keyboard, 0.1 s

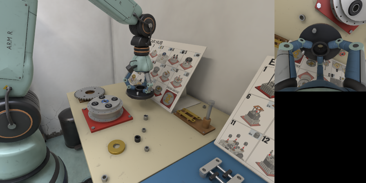R 18 257 568, 0 100 0, -53 0 85, 42, tips 0 -30 134, 26 15 133, -23 13 131. Base. Camera 345, 0 42 91, 100 -1 0

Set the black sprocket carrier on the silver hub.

> a16 r9 s6 x14
